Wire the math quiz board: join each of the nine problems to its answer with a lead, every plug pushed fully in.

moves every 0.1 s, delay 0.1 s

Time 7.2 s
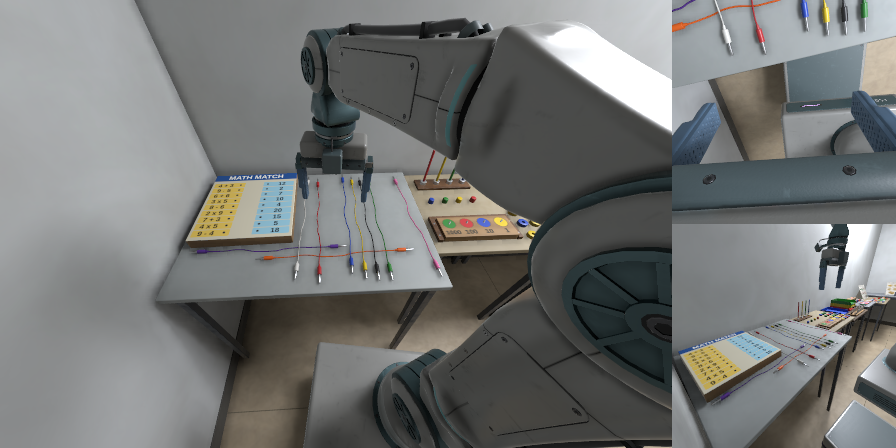C547 R502576342500600499600500492110e543519265 E505547

hold
B500500502
B500500509
B500500518
B500500529
B500500538
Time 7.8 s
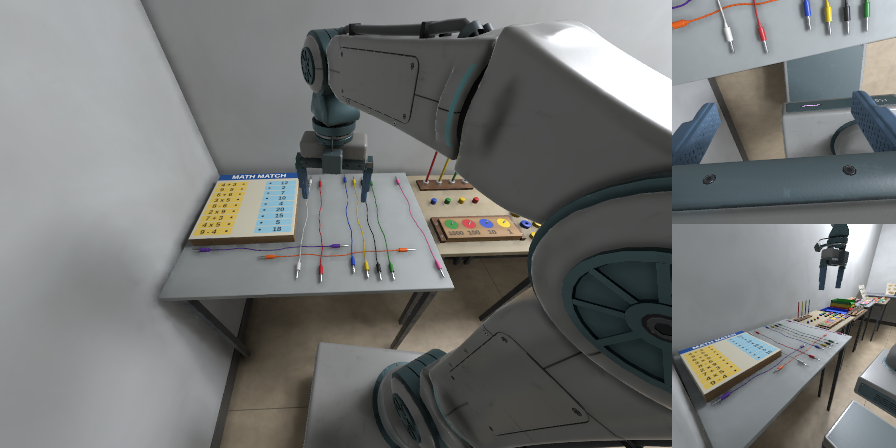C547 R502576342500600499600500492110e543519265 E505547

B500500546
R499500499 B500500553
B500500560
B500500566
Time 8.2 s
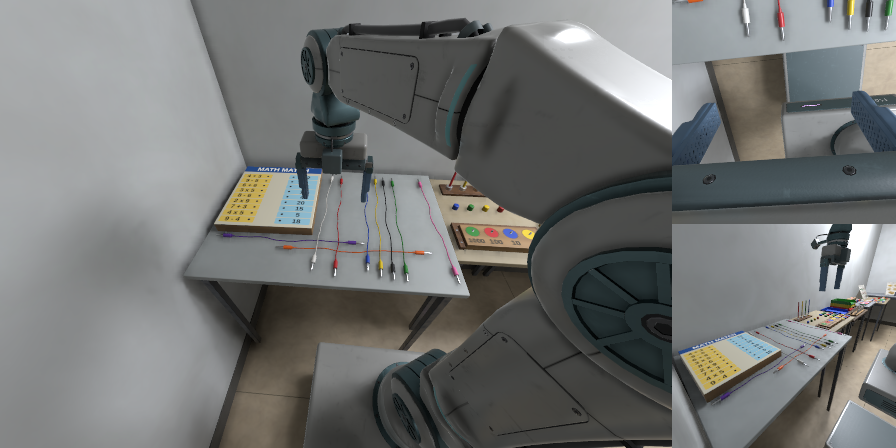C547 R502576342500600499600500492110e543519265 E505547

B500500572
B500500577
B500500582
B500500584
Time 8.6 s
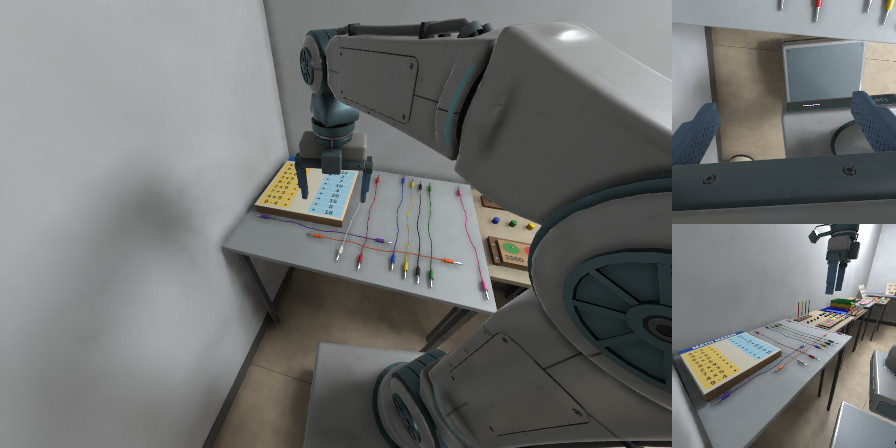C547 R502576342500600499600500492110e543519265 E505547

B500500586
R500500500 B500500587
B500500588
B500500586
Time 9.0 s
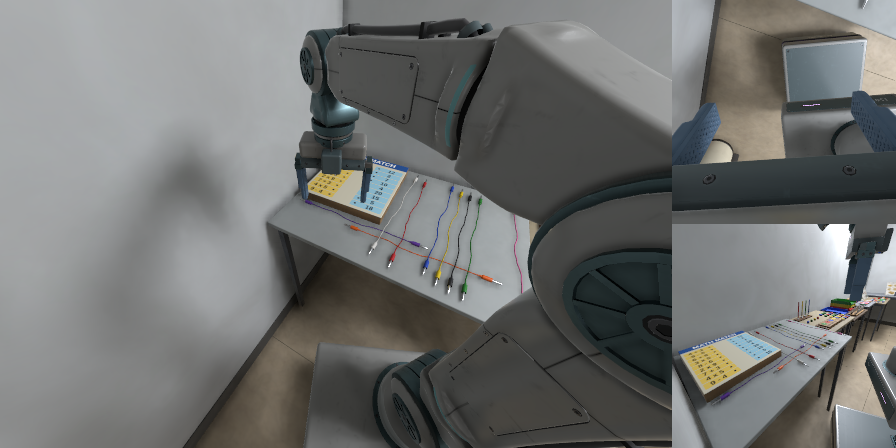C547 R502576342500600499600500492110e543519265 E505547

B500500584
B500500580
B500500577
B500500571
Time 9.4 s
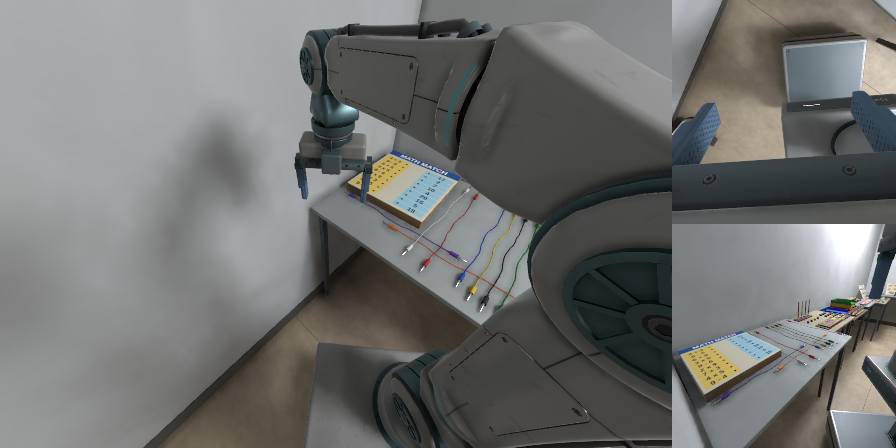C547 R502576342500600499600500492110e543519265 E505547

B500500565
B500500558
B500500551
B500500543
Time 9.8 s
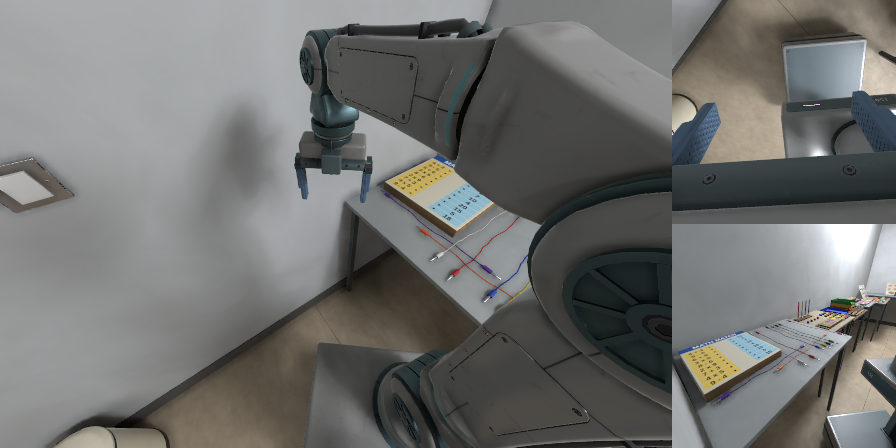C547 R502576342500600499600500492110e543519265 E505547

B500500534
R501500501 B500500525
B500500516
B501500508
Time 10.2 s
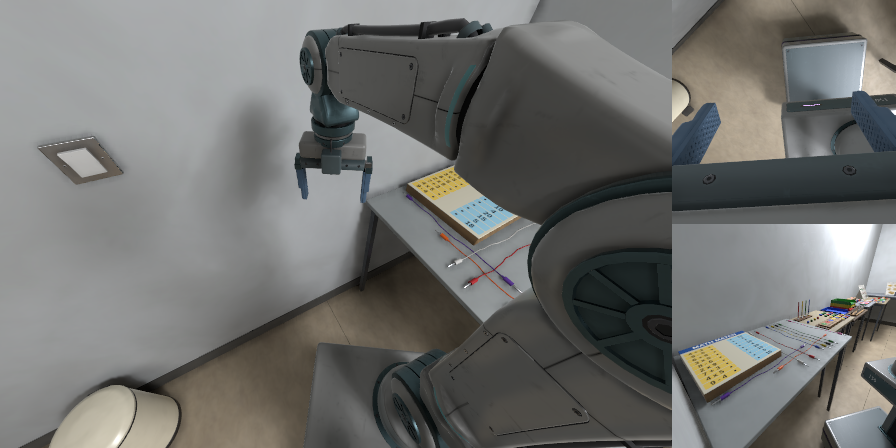C547 R502576342500600499600500492110e543519265 E505547

R501500500 B507500502
B520500499
B536500499
B549500499
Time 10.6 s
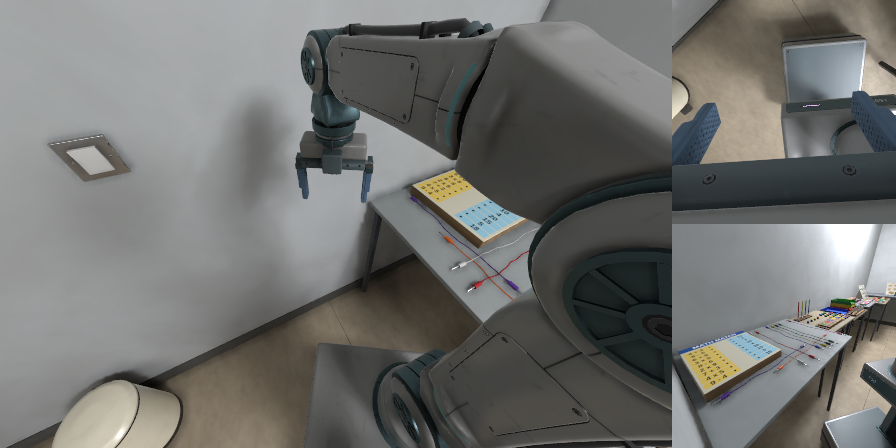C547 R502576342500600500600500492110e543519265 E505547

B557500500
B560500500
B558500500
B551500500
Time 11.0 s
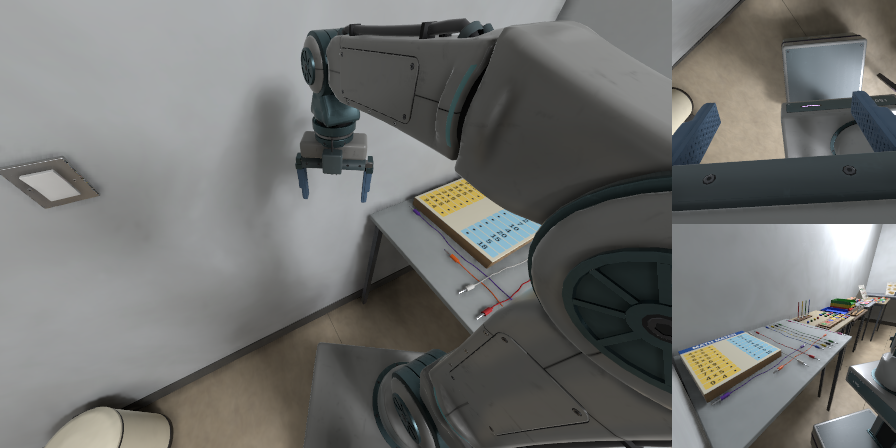C547 R502576342500600500600500492110e543519265 E505547

B539500500
B525500500
B509500499
B501500492
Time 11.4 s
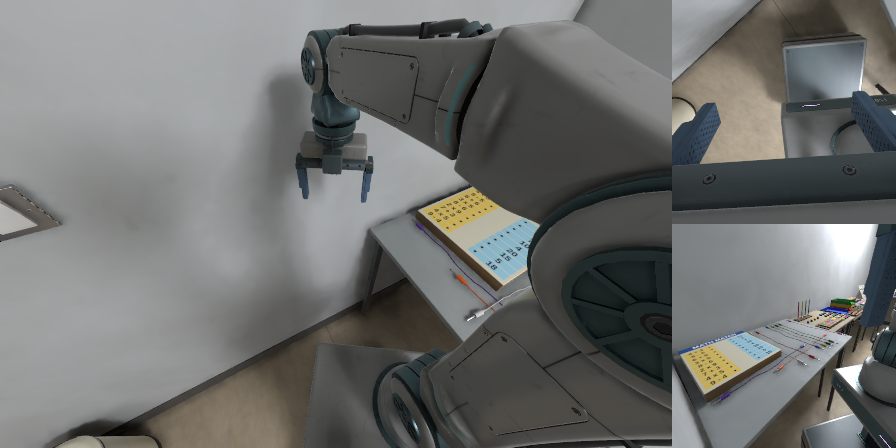C548 R502576342500600499600500492110e543519264 E505547

B498500480
B499500464
B500500450
R501499500 B501500440
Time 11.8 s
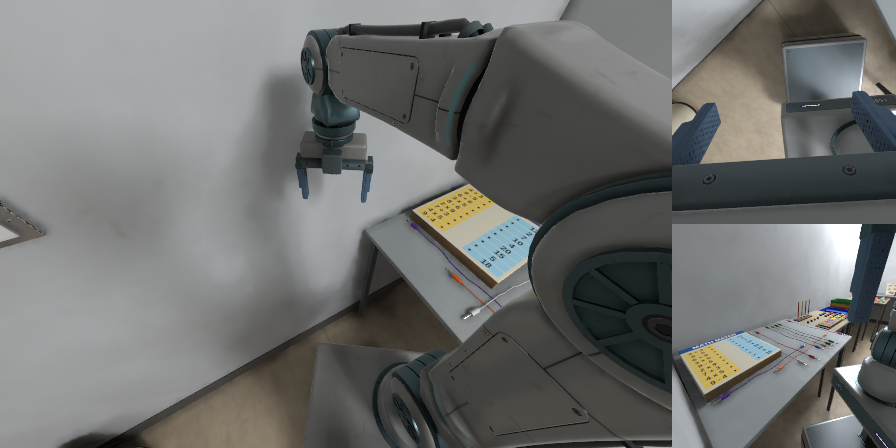C547 R502576342500600499600500492110e543519264 E505547

B500500432
R501500501 B500500426
B500500421
B500500419
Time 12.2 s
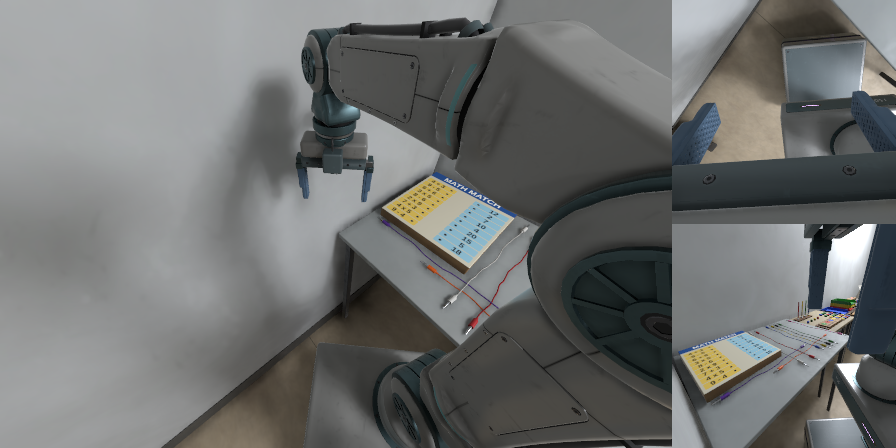C547 R502576342500600499600500492110e543519265 E505547

B500500420
B500500423
B500500428
B500500436
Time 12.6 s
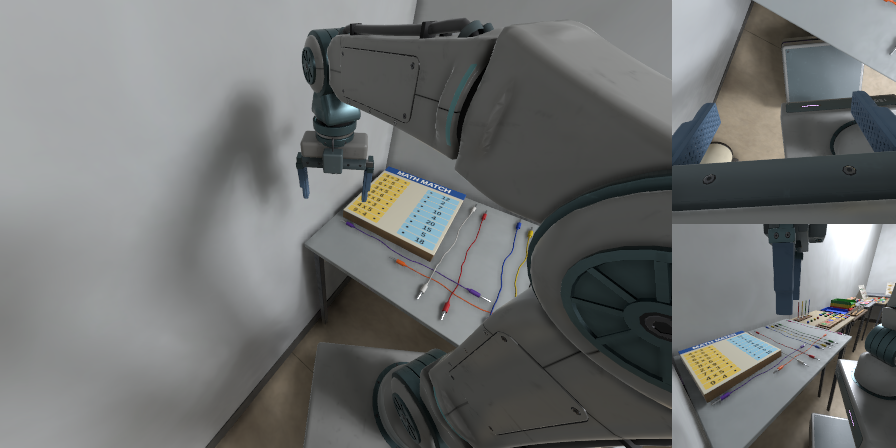C547 R502576342500600499600500492110e543519265 E505547

B500500446
B500500458
B500500470
R499500499 B500500484
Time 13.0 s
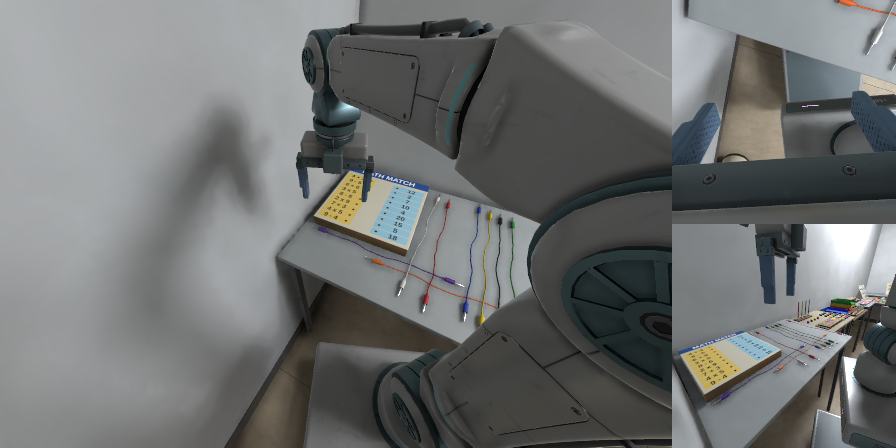C547 R502576342500600499600500492110e543519265 E505547

hold
hold
hold
hold
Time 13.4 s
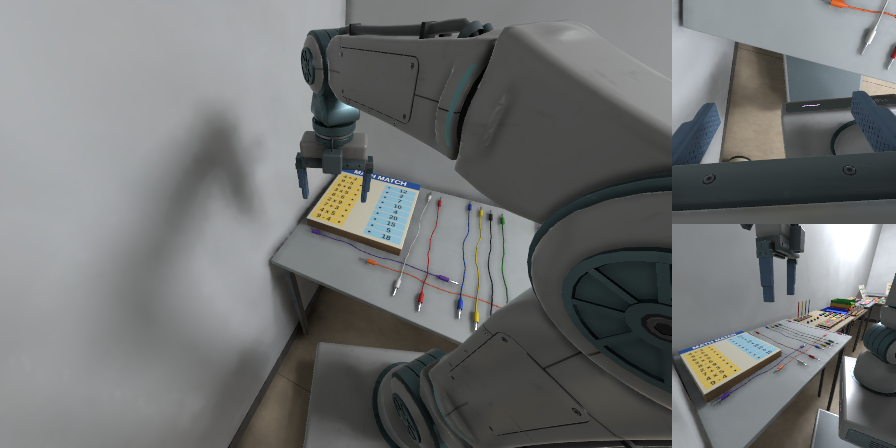C547 R502576342500600499600500492110e543519265 E505547

hold
R500502500
R500509500e500509500
R500517500e500518500
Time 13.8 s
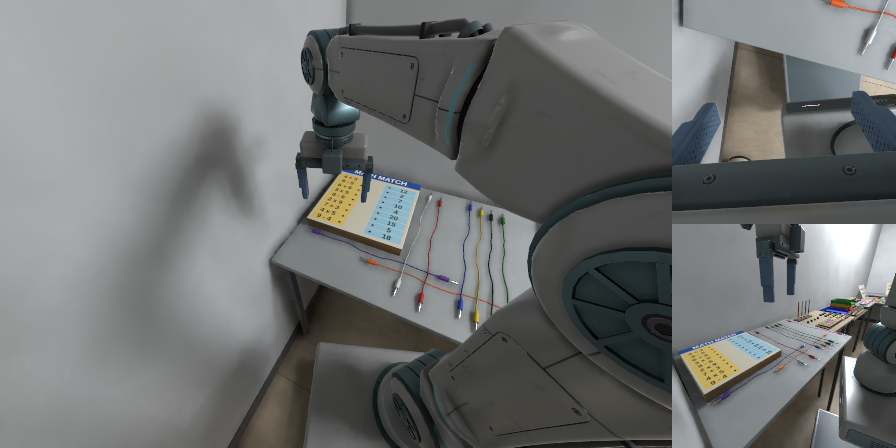C547 R502577342500600499600500492110e543519265 E505547

R500524500e500523500
R500525500e500522500
R501524500e500522500
R501518500e500522500
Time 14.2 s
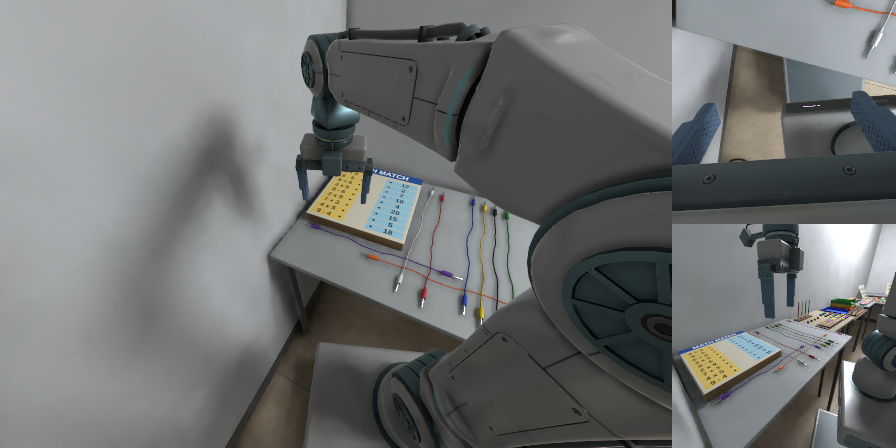C547 R502578342500600499600500492110e543519265 E505547

R500509500e500515500
R500502500
hold
hold
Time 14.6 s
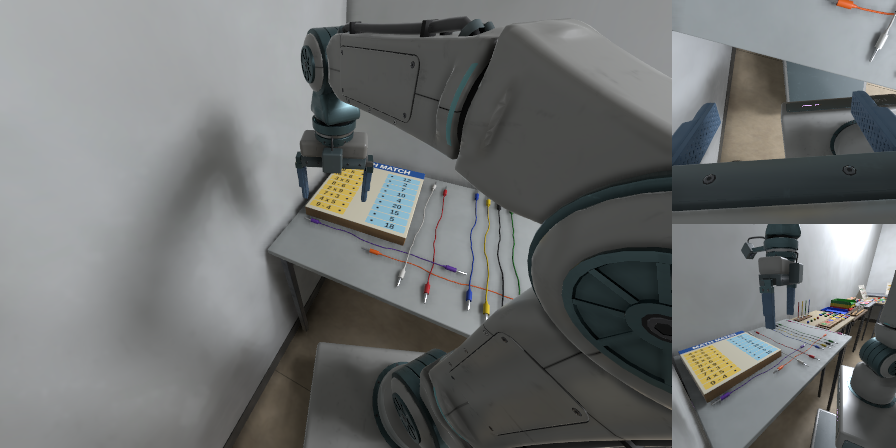C547 R502576342500600500600500492110e543519265 E505547

hold
E499500
E486498
E458494
E426490
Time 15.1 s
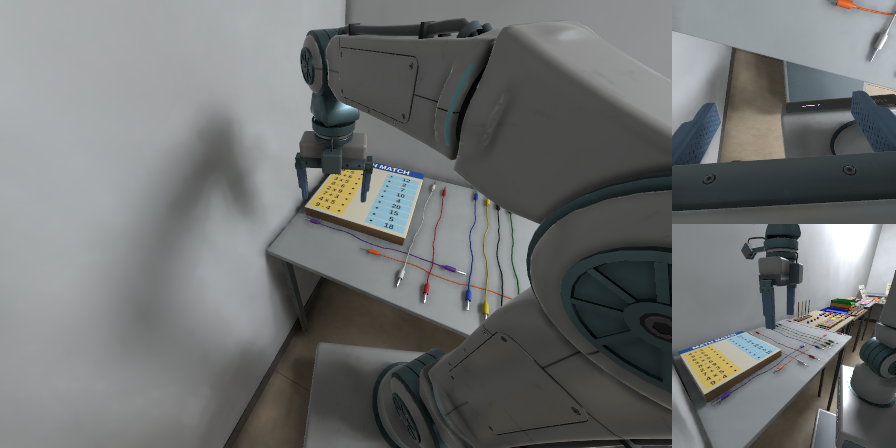C547 R501576342500600499600500493110e543519265 E505547

E405487
E404487
E425489
hold
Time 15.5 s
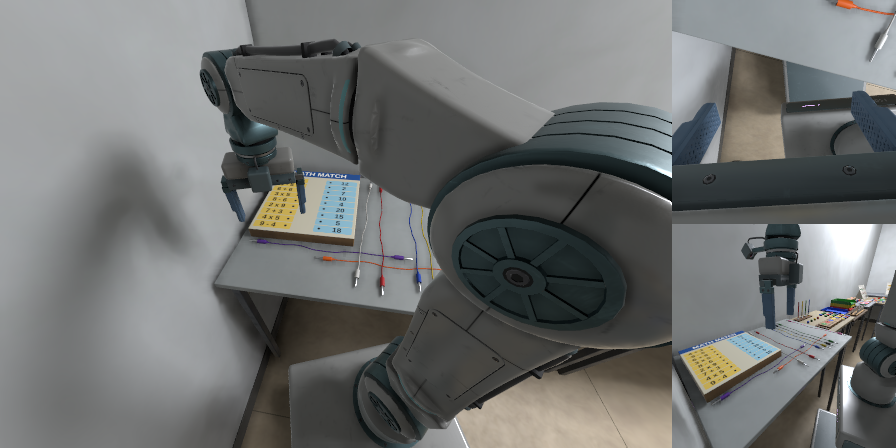C545 R465577334500600499596500526110e530520275 E486544

hold
hold
hold
hold
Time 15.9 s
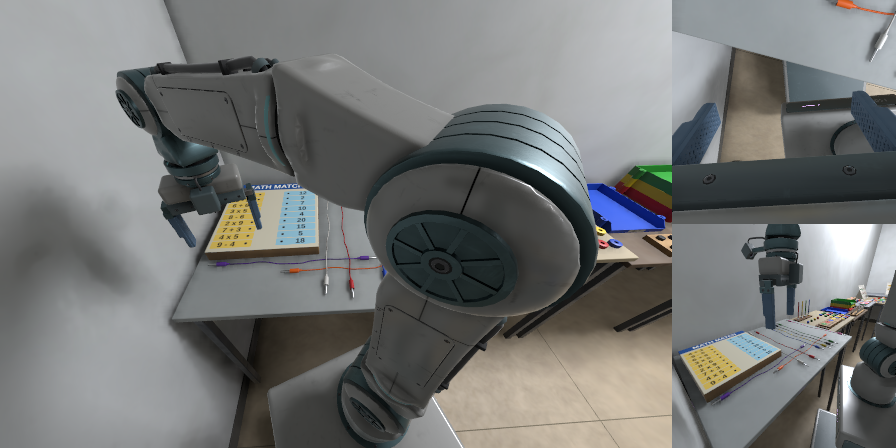C543 R450578327500600499591500541110e523521278 E477543

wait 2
R504504502500500500460
R510509506500500500460
R520518512500500499460
R528527518498501497466
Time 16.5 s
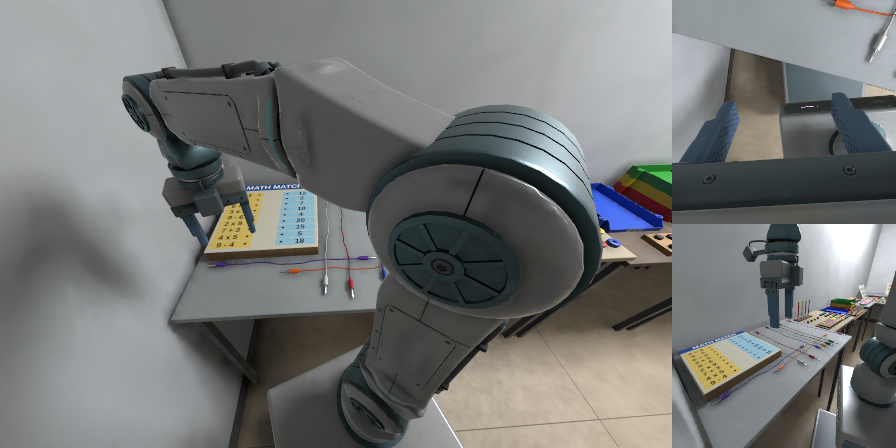C543 R452579328500600499591500541070e524520278 E477543

R535533522492505493500
R539536525485509488500
R540537526478512487500
R539537525474514489500
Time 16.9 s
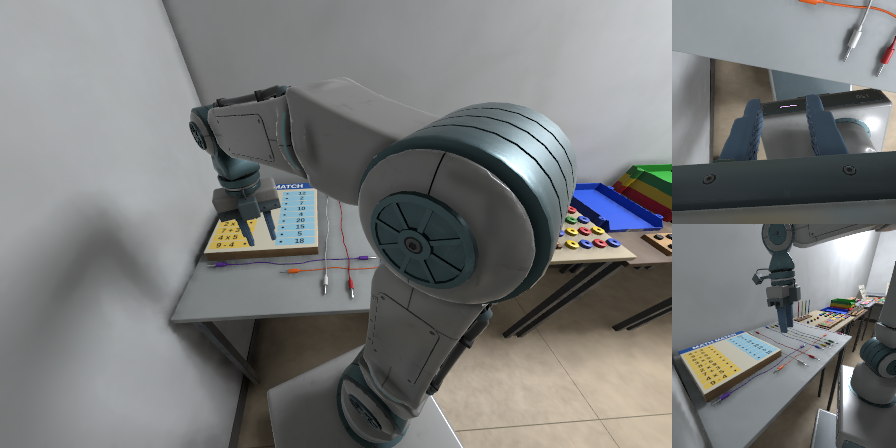C543 R465592336509599488594496535036e521521282 E477543

R538538523473515494500
R537541521472515497500
R534545515473514500500
R530547510475513501500
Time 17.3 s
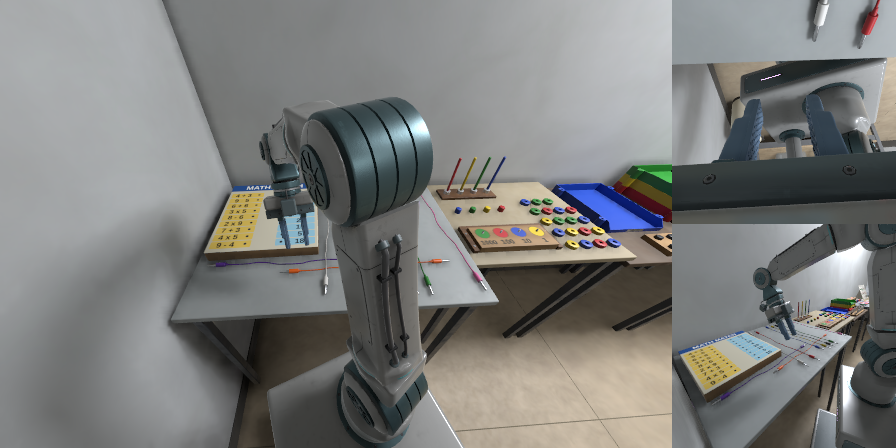C543 R481608346513585449598496517036e508525302 E477543

R524544502482509501500
R518540498489505501500
R511530496495502501500
R507520497
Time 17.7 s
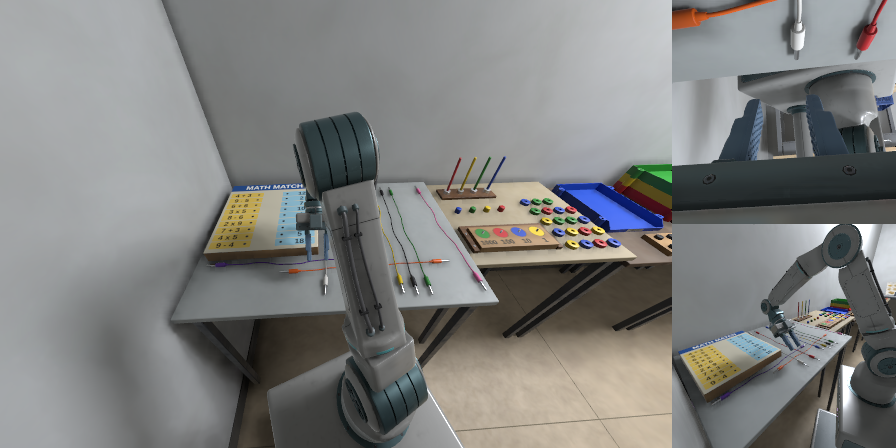C543 R491626348503568427600500504036e503534322 E477543

R503509498
hold
hold
R501503499500500499490
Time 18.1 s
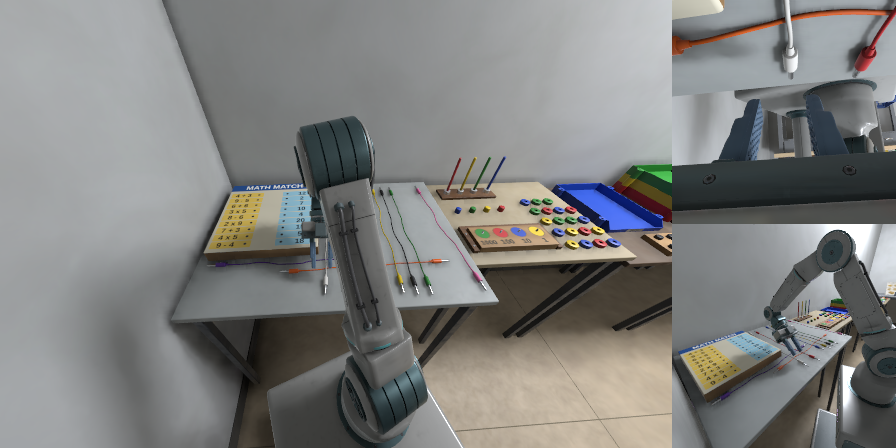C543 R492632348502567426600500503036e502536325 E477543

R502507497
R504514494500501500500
R506519492
R505520494500501500500
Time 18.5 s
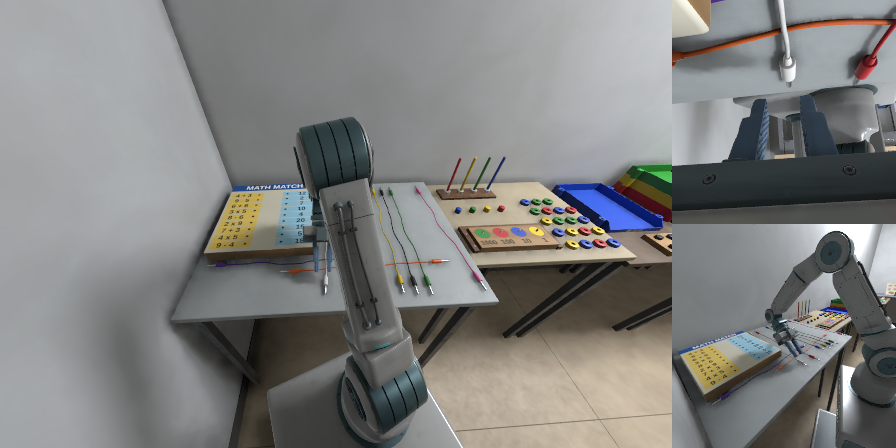C543 R494636346502567426600500503026e502537326 E477543

R503519496
R501515499
R501510499
R500505500
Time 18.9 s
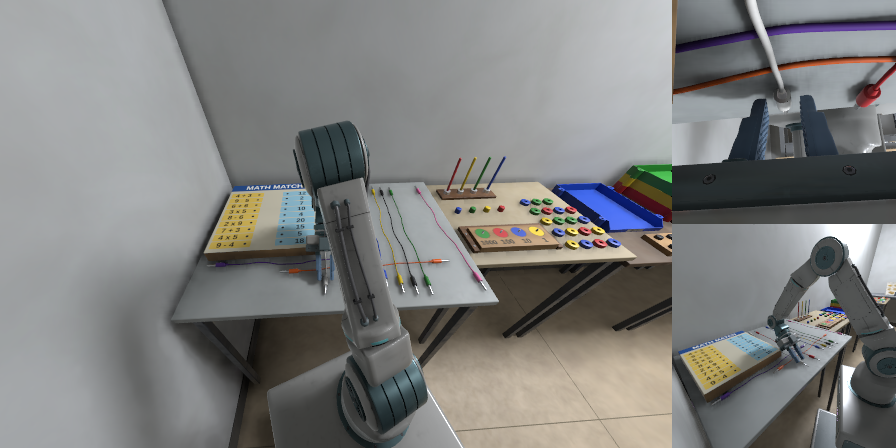C543 R495643345502567426600500502026e501539329 E477543

hold
hold
R500500500500500500474
hold
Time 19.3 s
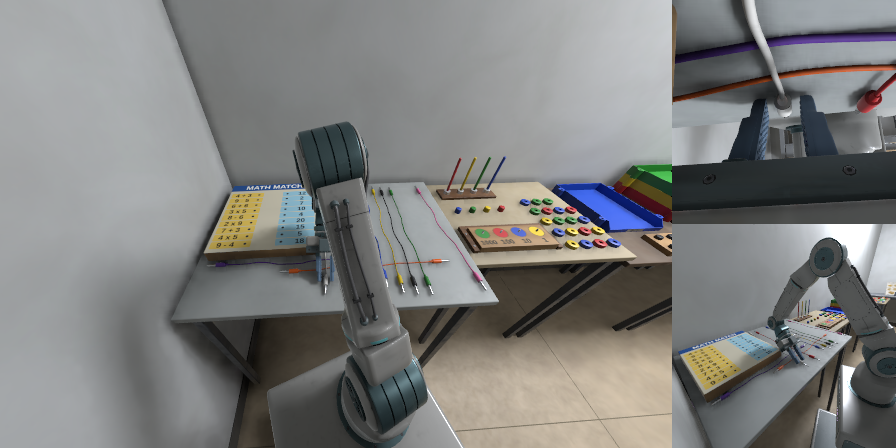C543 R495644345502567426600500502026e501539329 E477543

hold
hold
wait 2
R499493500
R498485501
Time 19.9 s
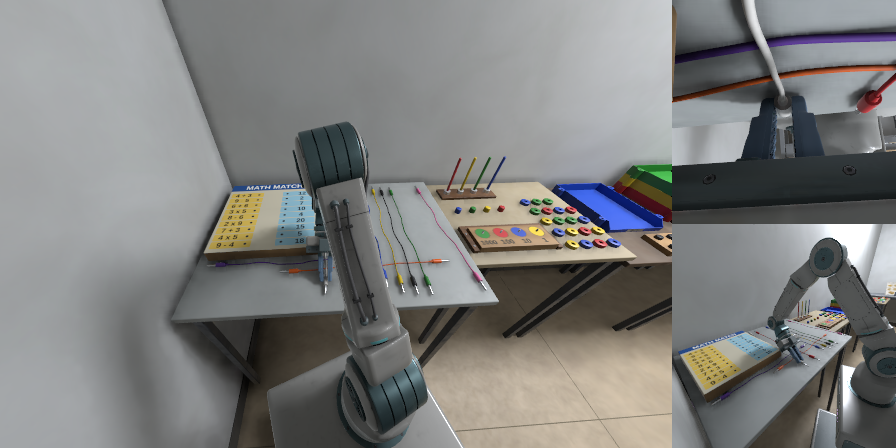C543 R495643344502567426600500502013e501539329 E477543

R496472503503500499500
R494461506507500498500
R490451511515500497500
R486449518522500496500
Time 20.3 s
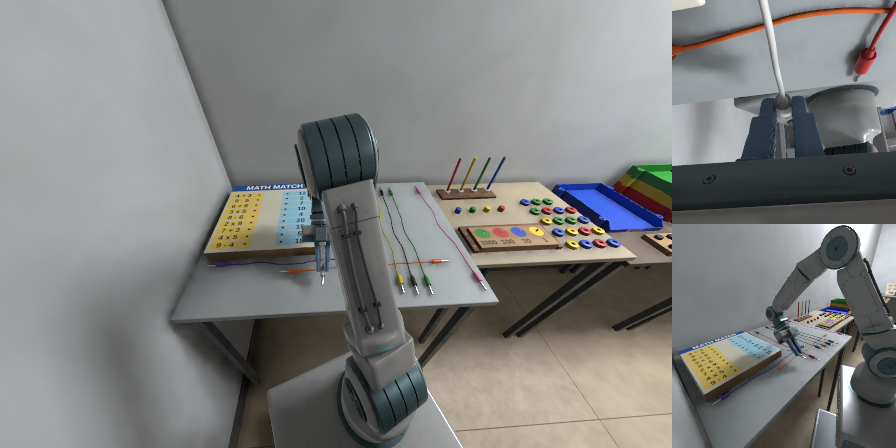C543 R493631346503572431600498502013e503534322 E477543

R481456524528499496500
R477466530530498496500
R474477533531498496500
R472485535532498496500
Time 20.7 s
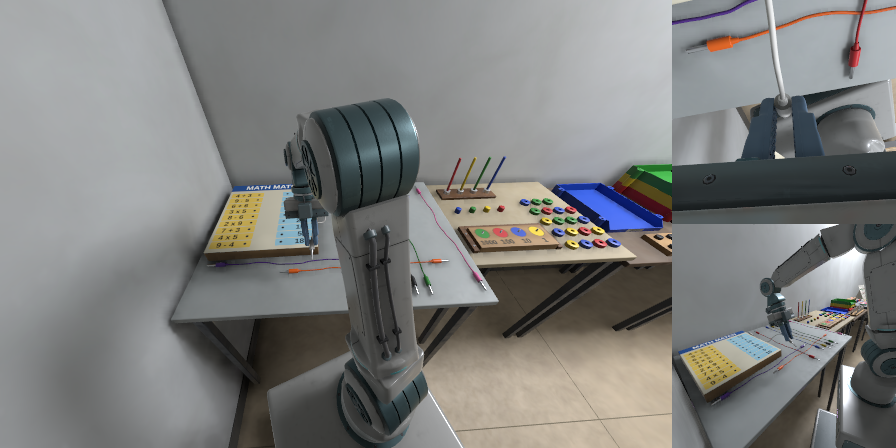C543 R484614357508593464600492501013e509526304 E477543

R471489536533498497500
R470491537533498498500
R469493539533498499500
R467494542533497499500
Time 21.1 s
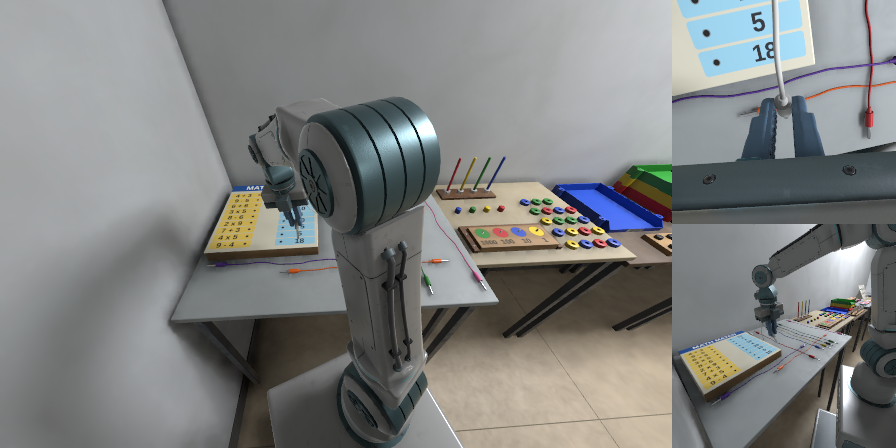C543 R472609372513599509599488499013e510524296 E477543

R465495546533497500500
R462496549532498501500
R460498552531498503500
R459499554528499503500
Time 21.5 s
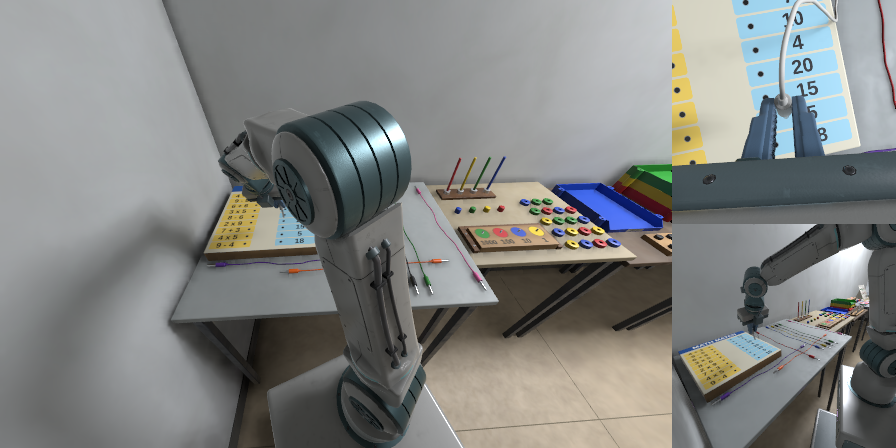C543 R457607391511584552599490496013e504525296 E477543

R460501555519500504500
R461503556510501504500
R461506555502501504500
R459509550497500503500
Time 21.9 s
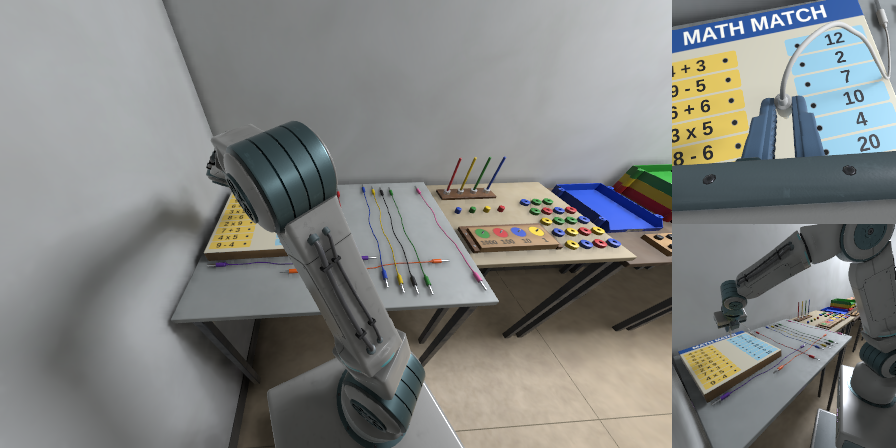C543 R440607413507571570600497493013e489532305 E477543

R458515546496500502500
R461521542497500502500
R471524536
R484523530
